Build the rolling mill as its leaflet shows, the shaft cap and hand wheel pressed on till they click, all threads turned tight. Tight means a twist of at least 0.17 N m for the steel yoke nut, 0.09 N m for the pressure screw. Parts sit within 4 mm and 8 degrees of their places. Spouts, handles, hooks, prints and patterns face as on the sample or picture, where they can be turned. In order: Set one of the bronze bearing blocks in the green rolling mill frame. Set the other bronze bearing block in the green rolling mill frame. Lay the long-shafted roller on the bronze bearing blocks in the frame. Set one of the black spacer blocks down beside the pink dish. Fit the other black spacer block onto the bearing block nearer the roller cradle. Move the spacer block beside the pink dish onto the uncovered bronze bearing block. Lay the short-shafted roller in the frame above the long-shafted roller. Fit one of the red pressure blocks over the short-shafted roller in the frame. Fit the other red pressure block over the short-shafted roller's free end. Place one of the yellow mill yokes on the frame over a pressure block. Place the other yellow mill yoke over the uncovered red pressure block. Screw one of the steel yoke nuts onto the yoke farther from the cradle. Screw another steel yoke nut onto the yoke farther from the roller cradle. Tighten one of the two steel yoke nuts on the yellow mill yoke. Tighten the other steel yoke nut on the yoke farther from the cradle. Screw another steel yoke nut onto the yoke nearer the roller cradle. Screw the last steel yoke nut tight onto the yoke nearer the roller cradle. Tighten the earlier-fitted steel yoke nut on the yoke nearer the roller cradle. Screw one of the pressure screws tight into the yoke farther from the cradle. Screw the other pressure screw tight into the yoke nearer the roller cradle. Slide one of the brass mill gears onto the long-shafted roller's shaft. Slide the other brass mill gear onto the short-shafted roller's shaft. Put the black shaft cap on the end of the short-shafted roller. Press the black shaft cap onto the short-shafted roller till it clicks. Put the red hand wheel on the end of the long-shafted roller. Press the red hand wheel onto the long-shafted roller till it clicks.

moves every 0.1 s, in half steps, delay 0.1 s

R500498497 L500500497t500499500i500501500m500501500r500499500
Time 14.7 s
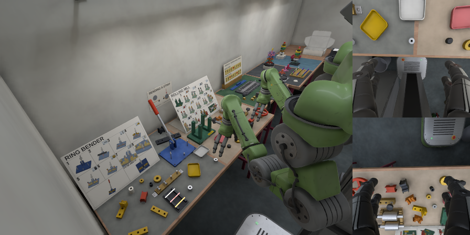C535 R624666486500600500429500429126t518426647i518574647m482574647r482426647e642631416 L553666419500600500571500571126t518574647i518426647m482426647r482574647e571631349

R513502501503496494500t500506500i500494500m500494500r500506500 L502502507t500494500i500506500m500506500r500494500
R534506504504492484500t500512500i500489500m500489500r500511500 L502508521t500488500i500512500m500512500r500488500
R564516513506484470500t500511500i500489500m500489500r500511500 L494516530500494500500t500489500i500512500m500512500r500488500
R593528526510474454500t500509499i500489499m500489499r500510499e500508497 L476524532500484500500t500491500i500511500m500511500r500489500e488512530
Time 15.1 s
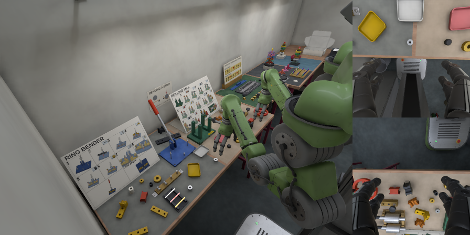C535 R629667487508600502433507426114t518435647i518565647m482565647r482435647e642631416 L553667422500600500570500571114t518565647i518435647m482435647r482565647e571631351

R608526537512466446500t500506500i500489500m500489500r500511500 L459524509501474501500t500494500i500511500m500511500r500489500e488506510
R605514543514462444500t500505500i500489500m500489500r500511500 L445514474501470501500t500495500i500511500m500511500r500489500
R595504545513460441500t500505500i500488500m500488500r500512500 L439504446503468500500t500495500i500511500m500511500r500489500
R585500549515458443500t500507500i500489500m500489500r500511500 L438500434503468500500t500493500i500511500m500511500r500489500
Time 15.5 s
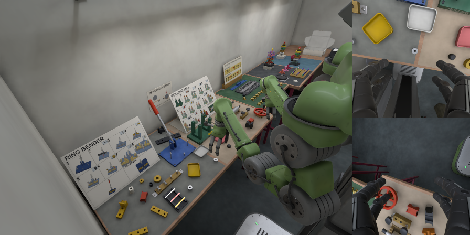C535 R651672496542589516461533414093t518443647i518552647m482552647r482448647e643635414 L544671422500600500556500583092t518556647i518449647m482449647r482552647e569633354

R570496554514456444500t500508500i500489500m500489500r500511500 L440500433500470500500t500492500i500511500m500511500r500489500
R556488560514454444500t500509500i500488500m500488500r500512500 L438498434499470501500t500491500i500511500m500511500r500488500
R539482566514452447500t500509500i500488500m500488500r500512500 L440500436499470501500t500491500i500512500m500512500r500488500
R524478568514452447500t500509500i500489500m500489500r500511500 L440500436499470501500t500491500i500511500m500511500r500490500
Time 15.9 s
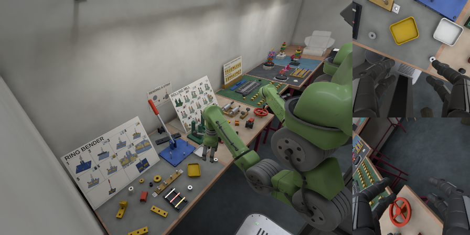C535 R666670509564565540506548412069t518453647i518538647m482538647r482462647e644642411 L530671408500600501535499594069t518546647i518461647m482461647r482538647e568634346

R507474569514450447500t500508500i500495500m500495500r500505500 L440498436499468501500t500492500i500505500m500505500r500495500
R490472567514448450500t500511500i500496500m500496500r500504500 L441500434499468501500t500489500i500504500m500504500r500496500
R473470565514448453500t500504500i500493499m500493499r500507499 L441500434499470501500t500496499i500507498m500507498r500493498
R457470564514448453500t500515496i500475492m500475492r500525492 L440500436497470500500t500485496i500525492m500525492r500475492
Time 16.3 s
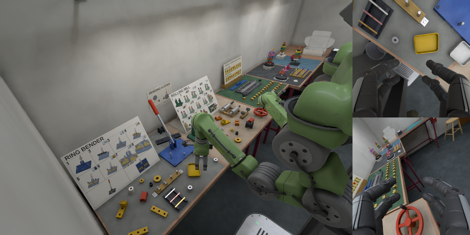C535 R666664525564537568552544427049t518465647i518530647m482530647r482469647e644647408 L517671394500600501513499599049t518535647i518469647m482469647r482531647e568634342

R441472560512446451500t500503500i500501500m500501500r500500499 L440498436499470499500t500496500i500499500m500499500r500501500
R428472554512444451500t500508499i500495499m500495499r500505499 L440498436500470500500t500491499i500507499m500507499r500493499
R415470544514442453500t500498501i500513503m500513503r500487503 L440500436499470501500t500503502i500487504m500487504r500513504
R405470537514442456500t500498501r500492502 L440500436499470501500i500492502m500492502r500508502
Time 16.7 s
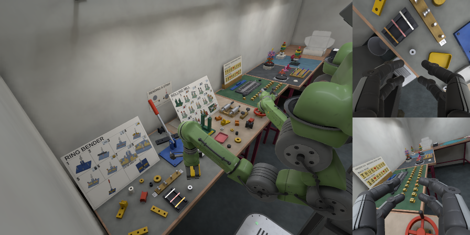C535 R653657538541511590587524457032t518473646i518521645m482521645r482479645e645650406 L504671381501600501490500600031t518526646i518479645m482479645r482521645e565634340

R396470526514444456500t500497501 L441498434499470501500
R390470518512444454500 L441498434499470501500
R384474507512442454500 L440498436499470501500
R382474497515442454500 L440500436499470501500
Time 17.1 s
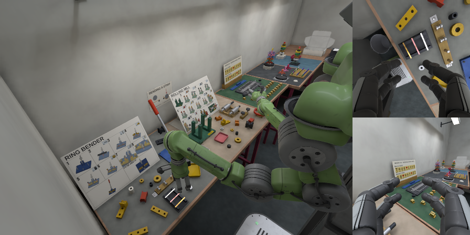C535 R629651544504495600600494496043t518471647i518529646m482529646r482471646e645651406 L491671367501600500468500595043t518529647i518471647m482471647r482529647e559633340

R383480487515442454500 L441500437499470501500
R386484479514442453500 L444498440500470503500e463492493
R390494469512444451500e499492507 L453498448500476503500e469484493
R395502460512444451500 L466498460499482501500e476488494
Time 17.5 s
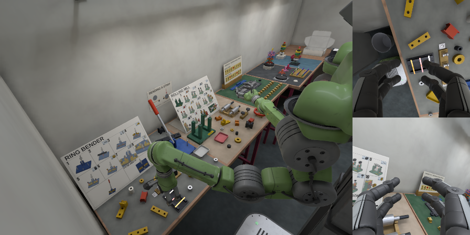C535 R603647541462492592586460532043t518471647i518529646m482529646r482471646e644651407 L478671354501600501448500586043t518529647i518471647m482471647r482529647e551632338

R406512454510444452500e498500511 L481498477499488501500e484496496
R417516448511444450500 L493498490
R431524445509446449500
R444526443508446447500
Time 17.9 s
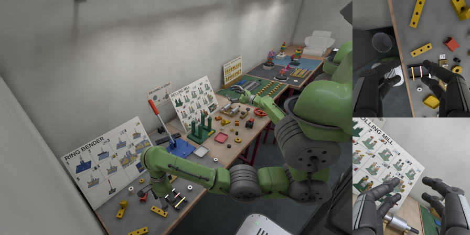C535 R583651530429505570548431554043t518471647i518529646m482529646r482471646e644650410 L475672350500600500442500582043t518529647i518471647m482471647r482529647e547631337

R460530441508446445500
R477534440508448445500
R495538444505450445500
R512538446505452442500
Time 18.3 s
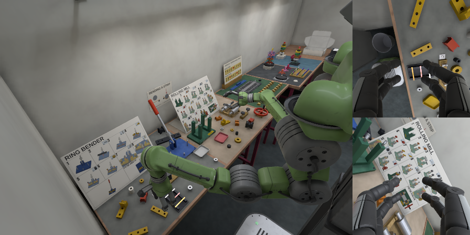C535 R575659517416534542497419558043t518471647i518529646m482529646r482471646e643647415 L475672350500600500442500582043t518529647i518471647m482471647r482529647e547631337

R531538452506452440500
R548538457503454440500
R565534465502456439500
R581526472503456438500
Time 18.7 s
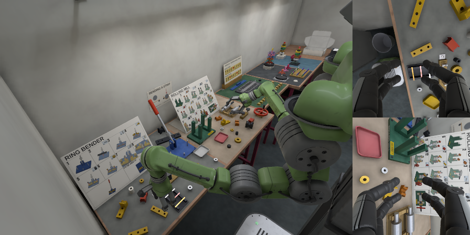C535 R583668507428567517446429545043t518470647i518529646m482529646r482471646e642643421 L475672350500600500442500582043t518529647i518471647m482471647r482529647e547631337

R595514479502458436500
R608502486502462433500
R620486494502464433500
R630468501502466433500
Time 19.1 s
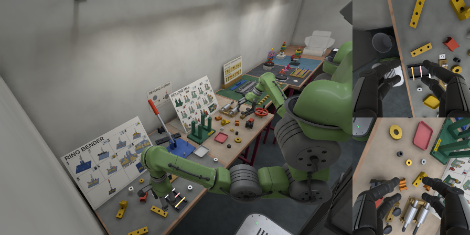C535 R604671502462592503410462523043t518471647i518529646m482529646r482471646e641636427 L475672350500600500442500582043t518529647i518471647m482471647r482529647e547631337

R616462504502472442500
R585466505500480456500
R551478504500490473500e496470507 Le499502501
R521488501e497484503
